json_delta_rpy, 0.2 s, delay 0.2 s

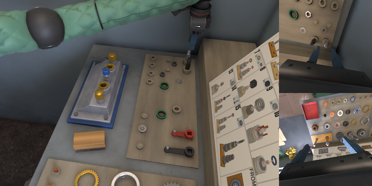R 633 -105 400, 0 0 -100, 0 100 0, 110. L 878 807 103, 0 0 -100, 11 99 0, 38. Base. Camera 710 112 601, -2 65 -76, 100 6 2

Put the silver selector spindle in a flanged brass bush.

{"left": {"position": {"x": 0.1, "y": -0.1, "z": -18.7}, "rotation": {"roll": 0.0, "pitch": 0.0, "yaw": -0.5}}}
